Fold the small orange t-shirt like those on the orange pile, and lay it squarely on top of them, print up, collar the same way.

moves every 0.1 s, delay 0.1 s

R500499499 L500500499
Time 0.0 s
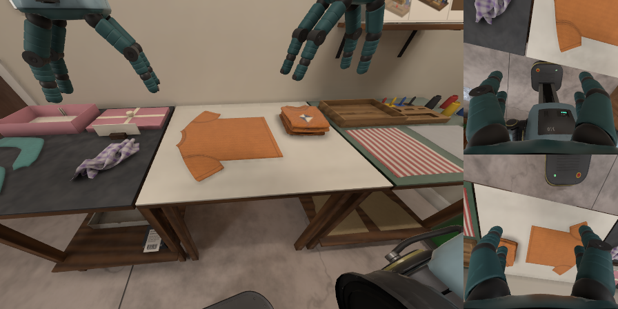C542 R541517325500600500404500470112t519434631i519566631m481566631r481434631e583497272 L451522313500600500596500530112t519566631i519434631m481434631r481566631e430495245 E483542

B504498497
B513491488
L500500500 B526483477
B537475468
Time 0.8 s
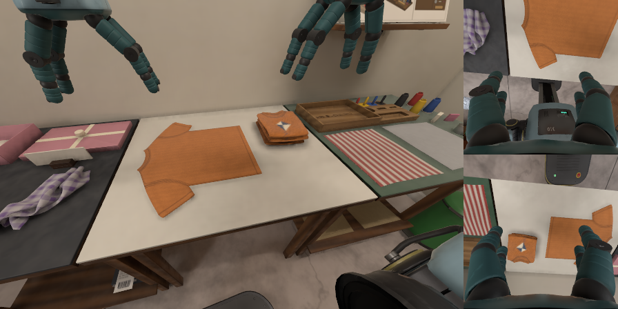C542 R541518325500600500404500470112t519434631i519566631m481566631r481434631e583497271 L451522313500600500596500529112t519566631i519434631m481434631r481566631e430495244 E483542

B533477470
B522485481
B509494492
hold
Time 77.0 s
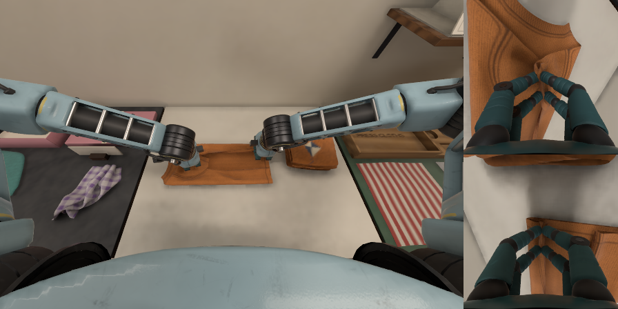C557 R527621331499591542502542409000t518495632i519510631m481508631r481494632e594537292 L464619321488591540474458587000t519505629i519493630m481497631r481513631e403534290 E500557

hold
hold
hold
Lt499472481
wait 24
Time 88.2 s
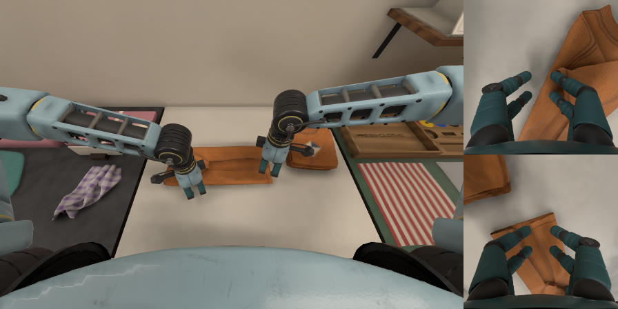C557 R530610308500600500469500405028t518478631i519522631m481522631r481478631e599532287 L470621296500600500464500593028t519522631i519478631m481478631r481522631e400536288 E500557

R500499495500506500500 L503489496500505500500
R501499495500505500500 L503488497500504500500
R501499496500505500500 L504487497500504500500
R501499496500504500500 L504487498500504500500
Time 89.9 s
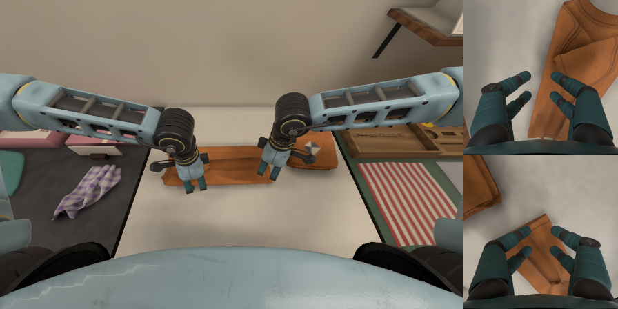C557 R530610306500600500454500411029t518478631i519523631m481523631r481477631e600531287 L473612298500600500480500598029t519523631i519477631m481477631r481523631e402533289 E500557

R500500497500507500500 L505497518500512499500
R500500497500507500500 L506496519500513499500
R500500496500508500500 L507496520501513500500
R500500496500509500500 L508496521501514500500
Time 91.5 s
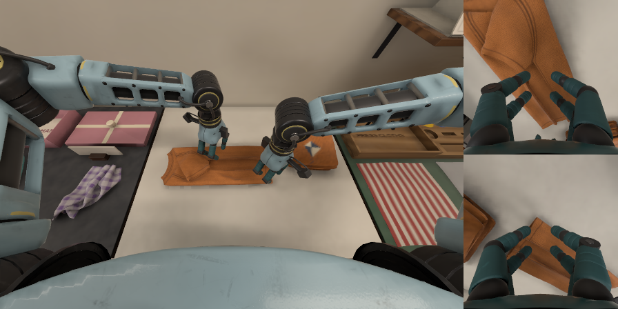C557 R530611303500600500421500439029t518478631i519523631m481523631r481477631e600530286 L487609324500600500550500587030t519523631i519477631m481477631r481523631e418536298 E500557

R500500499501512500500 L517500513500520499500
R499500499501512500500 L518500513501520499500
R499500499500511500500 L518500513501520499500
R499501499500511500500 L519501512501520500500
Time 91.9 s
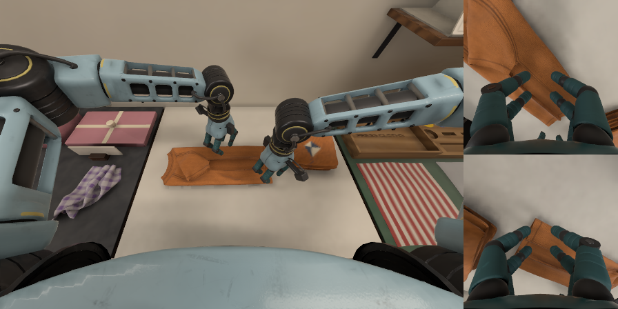C557 R530611303500600500413500450029t518478631i519523631m481523631r481477631e600530286 L493609329500600499568501573030t519523631i519477631m481477631r481523631e424538300 E500557

R500501500500511500500 L519501511501519500500
R500501500500512500500 L520501510501519500500
R500501500500512500500 L521501509501519499500
R499501500500511500500 L522501509501519499500
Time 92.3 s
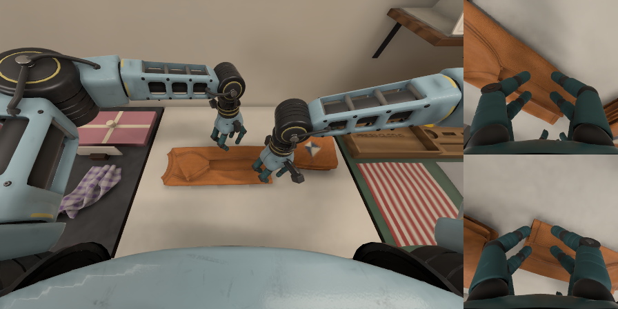C557 R530611303500600500408500461029t518478631i519523631m481523631r481477631e600530286 L499609333499600499582501557030t519523631i519477631m481477631r481523631e432540302 E500557

R499501500500511500500 L522501508501518499500
R499501500500510500500 L522501507500517499500
R499502500500510500500 L523501506500517500500
R499502500501510500500 L525501504500516500500
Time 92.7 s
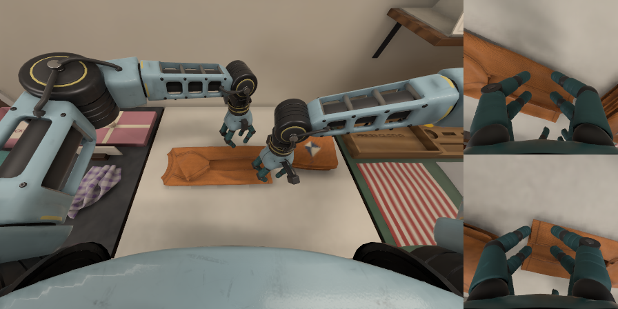C557 R530612303500600500404500473029t518478631i519523631m481523631r481477631e599531287 L507610335500600499592500539030t519523631i519477631m481477631r481523631e440542303 E500557

R500502500501510500500 L529503502501516500500
R500502500500509500500e498498501 L531504500501515499500
R499502500500509500500 L532506498501514499500
R499503500500508500500 L531507496501513499500
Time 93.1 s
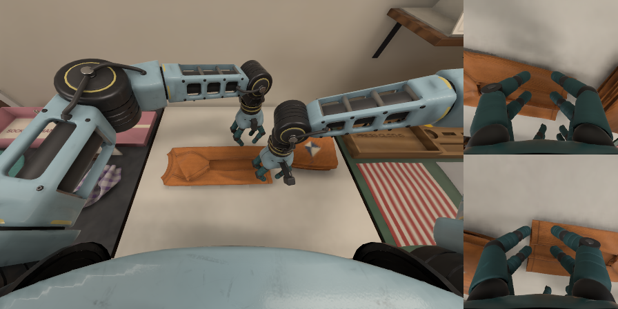C557 R530613303500600500401500484029t518478631i519523631m481523631r481477631e599530287 L516611337500600499598501522030t519523631i519477631m481477631r481523631e450544303 E500557

R499505501500507500500 L528509495501512499500
R499507501500506500500 L525510494501512499500
R499510502500506500500 L519510495501509500500
R499512502500506500500 L514511495501507500500
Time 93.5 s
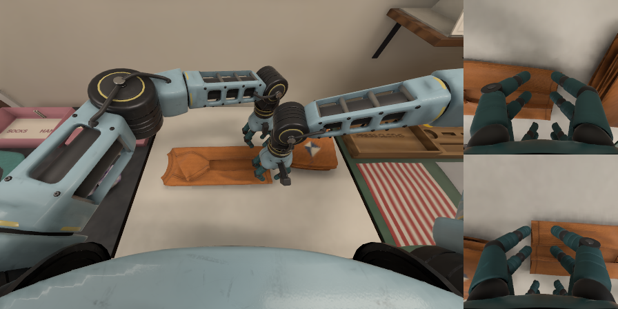C557 R530615304500600500400500492029t518478631i519523631m481523631r481477631e598531288 L525614335500600499600500508030t519523631i519477631m481477631r481523631e458547301 E500557

R499513503500505500500 L510513495500505500500
R499511503501504500500 L507513495
R499507501 L504510497
hold
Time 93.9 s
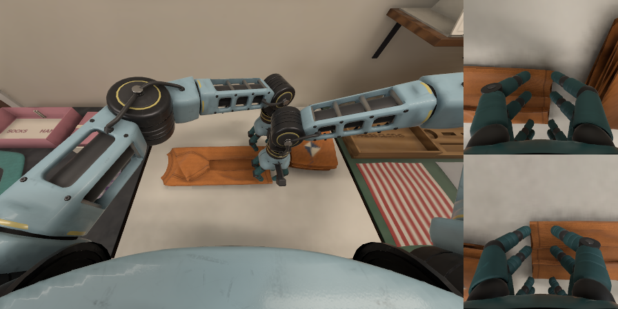C557 R530619305500600500400500497029t518478631i519523631m481523631r481477631e597533289 L529618334500600499600500502030t519523631i519477631m481477631r481523631e462550300 E500557

hold
R499500499
hold
hold
hold
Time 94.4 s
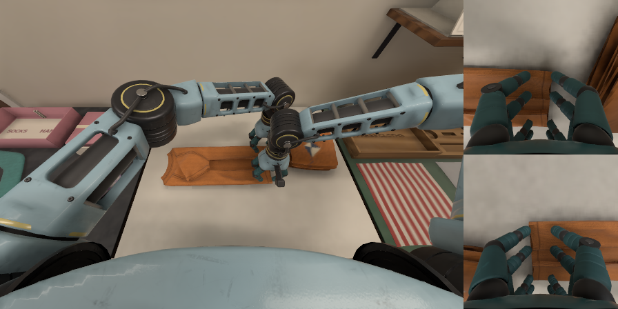C557 R530619305500600500400500498029t518478631i519523631m481523631r481477631e597533289 L529619334500600499600500502030t519523631i519477631m481477631r481523631e462550300 E500557

hold
R498499499 L498499498
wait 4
R499501499 L499501499
R499503499 L499503499
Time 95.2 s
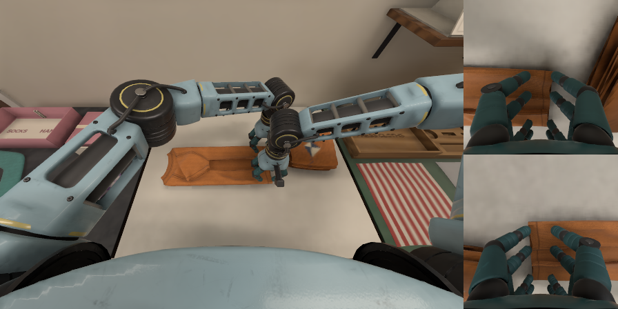C557 R529619305500600500400500498029t518478631i519523631m481523631r481477631e597533289 L529619334500600499600500502030t519523631i519477631m481477631r481523631e462550300 E500557

R499506500 L499505499
R500507500 L499507498
R500508500 L499508498
R499509499 L499509498
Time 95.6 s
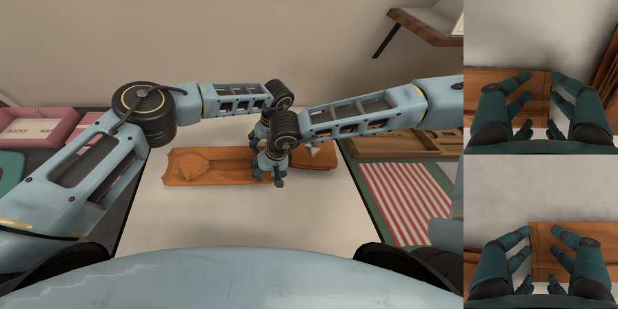C557 R529621306500600500400500498029t518478631i519523631m481523631r481477631e596534290 L529621334500600499600500502030t519523631i519477631m481477631r481523631e462551300 E500557

R499509499 L499509498
R499508499 L499508498
R499507499 L499507498
R499506499500500500500t500499499 L499505499
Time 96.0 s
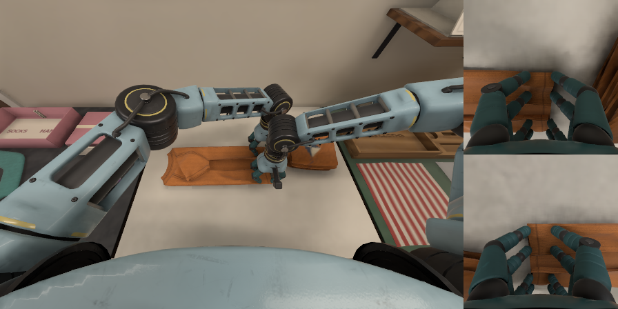C557 R529624306500600500400500498029t518478631i519523631m481523631r481477631e596536291 L529624333500600499600500502030t519523631i519477631m481477631r481523631e462553300 E500557

L499504499
Rt500499500m500500501 L499503499
Ri500501501
Rm500501501
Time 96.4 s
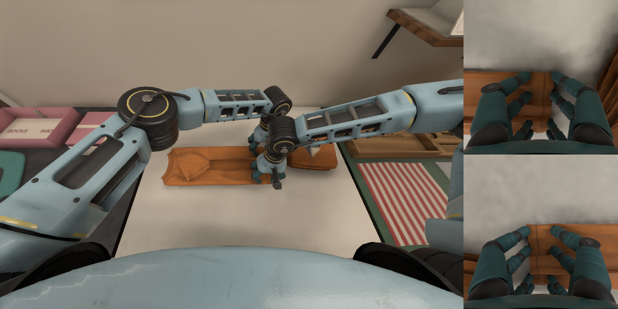C557 R529625306500600500400500498029t518477631i519522630m481522631r481477631e596536291 L529625334499600499600501502030t519523631i519477631m481477630r481523631e463553300 E500557

Ri500502501 Lr500500501
hold
R498503499t500505500i500496500m500496500r500505500e503513501 L498502499t500494500i500505500m500504501r500496500
R495503499e507531501 L496502499r500495500
R495503499t500505500m500496500e511544499 L494502498t500494500r500494500
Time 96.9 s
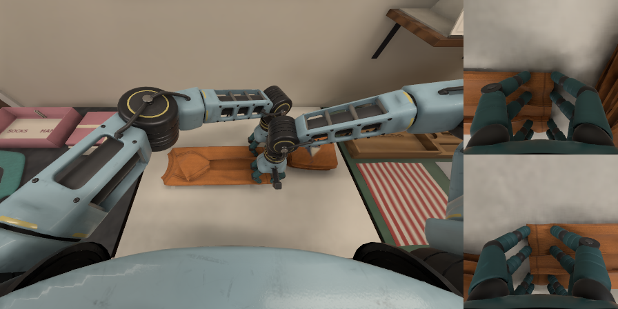C557 R529625306500600500400500498025t518479631i519520631m481521631r481479631e597539291 L529625334499600499600501502025t519520631i519479631m481479631r481522631e462553301 E500557

R495503499t500505500i500496500m500496500r500505500e509543499 L494502498t500494500i500505500m500504501r500495500
R495502500t500505500i500497501m500497501r500505500 L493502498t500494500i500505500m500504501r500495500
R494502500t500505500i500497501m500497501e502530499 L493502498t500494500m500503501r500495500
R494502499t500505500i500497501m500497501r500505500e501526499 L493502498t500494500i500504500m500503501r500495500
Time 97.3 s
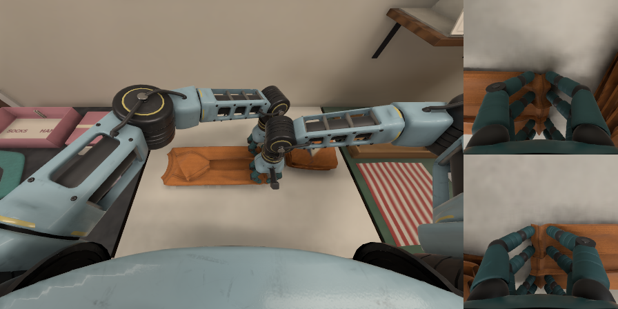C557 R527625306500600500400500498013t518485631i519515630m481515630r481484631e599550291 L527625333499600499600501502012t519513631i519485631m481485630r481516631e460553301 E500557

Rt500505500i500497501m500497501r500505500 Lt500494500i500504500m500503501r500495500
Rt500505500i500497501m500497501r500505500 Lt500494500i500504500m500503501r500495500
Rt500505500i500497501m500497501r500505500 Lt500494500i500504501m500503501r500494500
Rt500506500i500496501m500496501r500506500 Lt500494499i500504500m500503500r500494499
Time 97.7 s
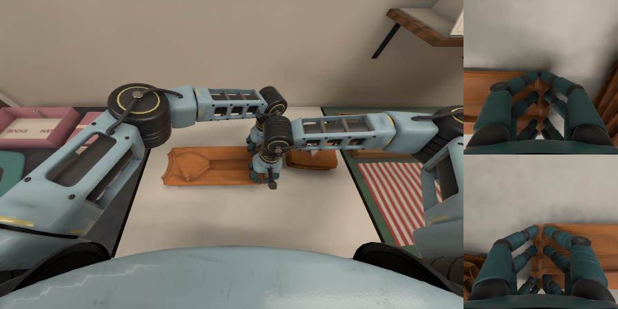C557 R526625306500600500400500498005t518490632i519511631m481511631r481487632e599555291 L526625333500600499600500502001t519506632i519489631m481490630r481512632e459552302 E500557

Rt500506499i500495500m500495500r500507499 Lt500494499i500505500m500504500r500493499
Rt500502499i500494500m500495500r500508499 Lt500497499i500507499m500499500r500492499
Ri500499499m500499499r500509498 Lt500491495i500512495m500509496r500487494
Rt500516493i500480490m500481490r500522489 Lt500478487i500530482m500528484r500469481
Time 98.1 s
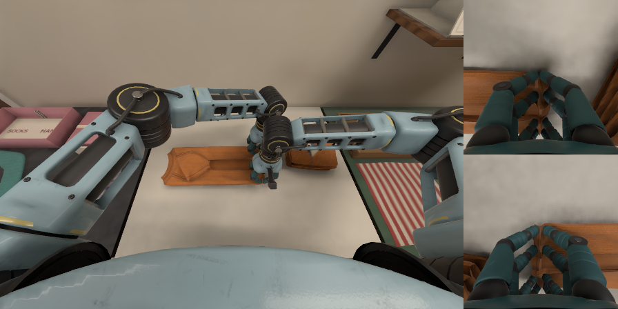C557 R526624306500600500400500498003t518490632i519509632m481510632r481489633e599555291 L526625333500600499600500502000t519505633i519490632m481490631r481510633e459552302 E500557

R500504500t500527484i500465475m500465476r500538474 Lt500467476i500543465m500541468r500457464
Rt500535475i500456460m500456461r500546458 Lt500465473i500545460m500543463r500455460
Ri500456461r500545459
Rm500457462
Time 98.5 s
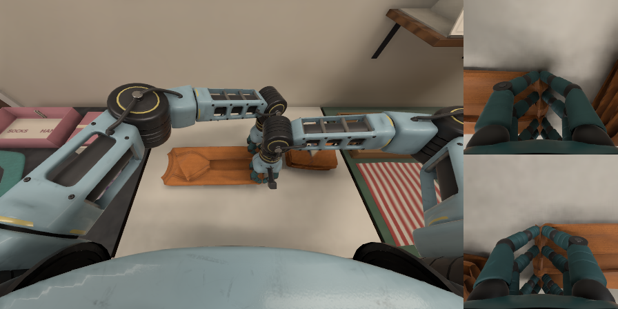C557 R526625306500600500400500498000t518492632i519508631m481508630r481491632e599555291 L526625333500600499600500502000t519505632i519490631m481491630r481509632e459552302 E500557

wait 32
R499501499500499500500 L499500500
R498498499500498500500 L498497500
R498495499500497500500 L497494500
R497492499500497500500 L497491499
R496489499500497500500 L496488498
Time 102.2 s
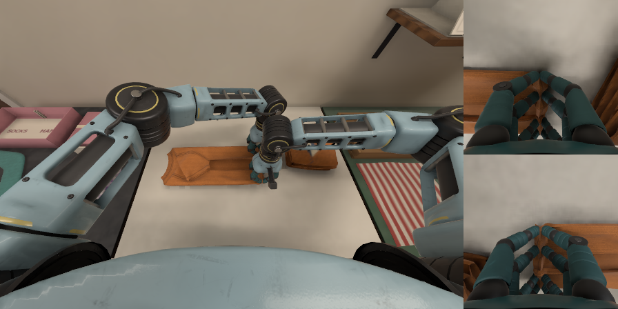C557 R526624306500600500400500496000t518492632i519508631m481508630r481491632e599554290 L525624333500600499600500502000t519505632i519490631m481491630r481509632e457551301 E500557

R495487499500496500500 L495487498
R495486499500495500500 L494486499
R494486499500495500500 L494486500
R493486499500495500500 L494486499
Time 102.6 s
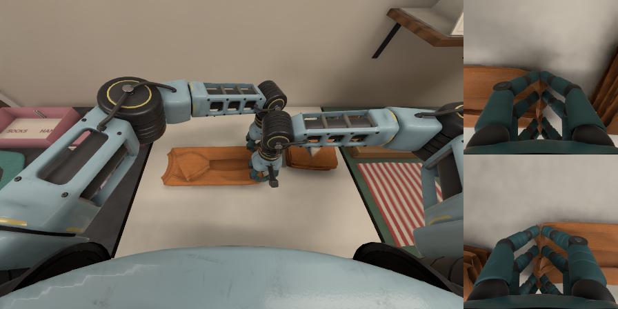C557 R525620306500600500400500491000t518492632i519508631m481508630r481491632e598552291 L524620333500600500600500502000t519505632i519490631m481491630r481509632e455549302 E500557

R493485499500496500500 L493485499
R492484499500496500500 L491484499
R491484499 L490483498r500456460
R489484499500497500500 L489483498
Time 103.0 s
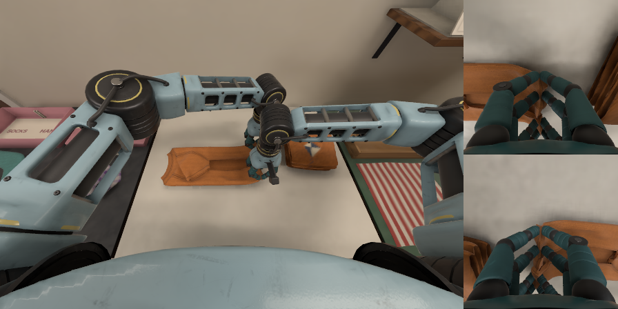C557 R522615306500600500401500486000t518492632i519508631m481508630r481491632e597551292 L522615333500600500600500502000t519505632i519490631m481491630r481508632e452546302 E500557

R488483499500497499500 L488483499
R487483499500497499500 L488483499
R486483498500497500500 L486483499
R486484498500497500500 L486484498
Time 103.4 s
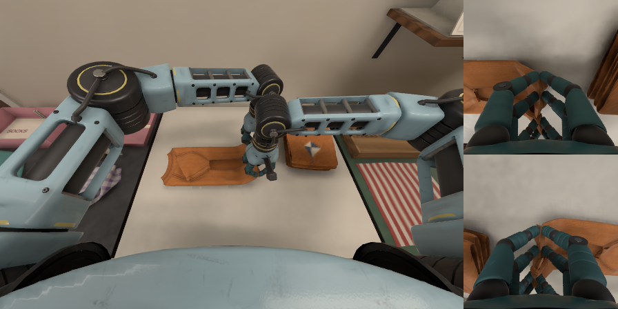C557 R519609305500600500401500483000t518492632i519508631m481508630r481491632e593548294 L519609333500600500600500502000t519505632i519490631m481491630r481509632e448543303 E500557

R485484498500497500500 L485485498
R484485499 L484485498e485489499
R483486499500498500500 L483485499
R483486498500498500500 L482486499
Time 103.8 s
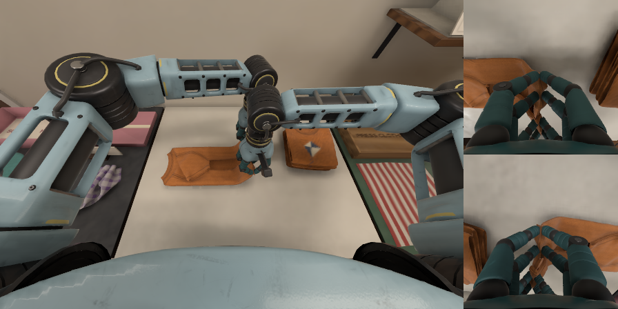C557 R514604305500600500402500481000t518492632i519508631m481508630r481491632e589546296 L514604333500600500600500502000t519505632i519490631m481491630r481509632e443539303 E500557

R482487498 L482486498
R481487498500498500500 L481487498
R481488499 L481488499500500500500
R480489499 L480490499
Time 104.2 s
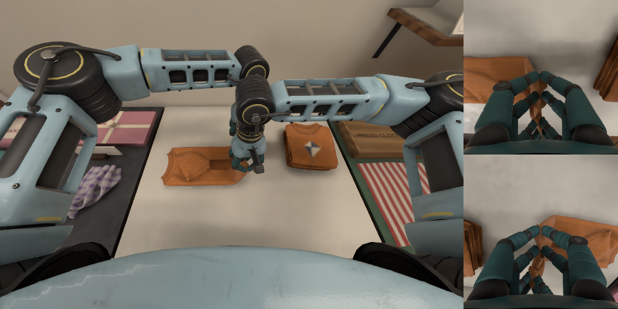C557 R508600305500600500402500479000t518492632i519508631m481508630r481491632e583544299 L508600332500600500600500502000t519505632i519490631m481491630r481509632e437536302 E500557

R481491499500499501500 L480491499
R481493498500498501500e481494505 L481492498500500499500
R481494498 L481493498
R481494498 L482494498500500498500
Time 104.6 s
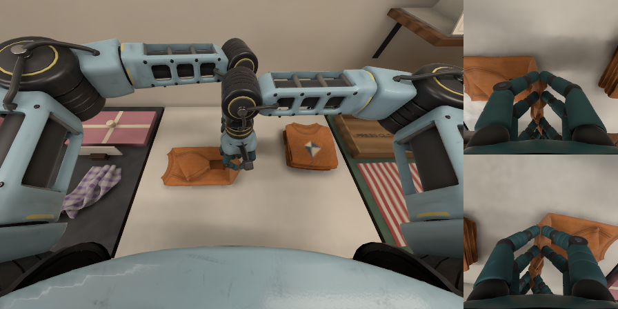C557 R502597305500600500403500477000t519492632i519508631m481508630r481491632e577542300 L502597332501600500600499502000t519505632i519490631m481491630r481509632e431535301 E500557

R482494499 L482495499500500498500
R483495499 L482495499500500498500
R483496499 L482495499500500498500m500542464
R483496498501499500500 L483496499
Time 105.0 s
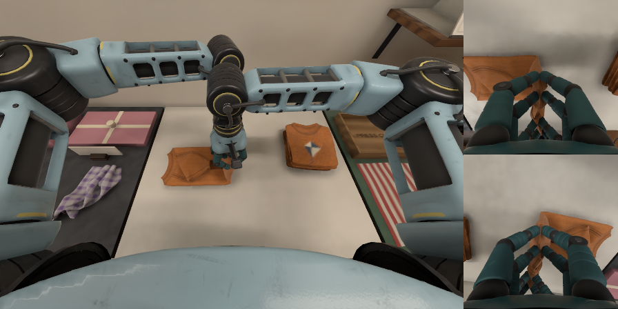C557 R497596305500600499403500477000t519492632i519508631m481508630r481491632e572541302 L496596332503600500600497502000t519505632i519490631m481491630r481509632e424535300 E500557

R484496498 L484497498500500498500
R485497498 L485497499
R486498499 L486497498
R487498499 L487498499499500499500
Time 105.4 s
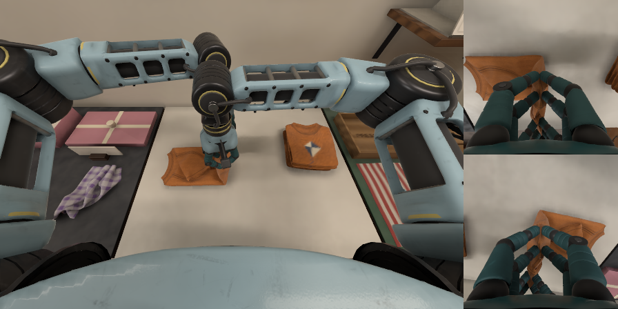C557 R491595305500600500403500476000t519492632i519508631m481508630r481491632e567541302 L491595332505600500600495502000t519505632i519490631m481492630r481509632e419535298 E500557

R489499499 L488499499
R490499499 L490499499499500499500
R491499499500499501500 L491499499500500499500
hold
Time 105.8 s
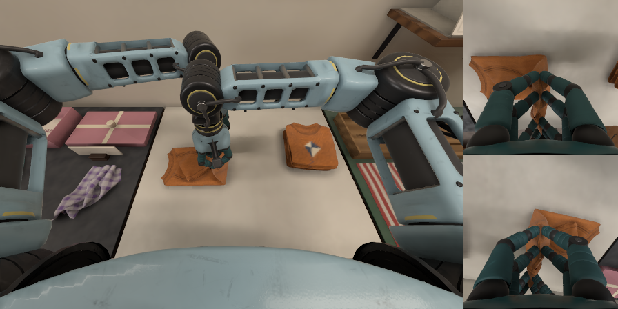C557 R488594305500600500403500476000t519492632i519508631m481508630r481491632e563541303 L487594332506600500600494502000t519505632i519491631m481492630r481509632e415535297 E500557

hold
hold
L500500499
hold
hold
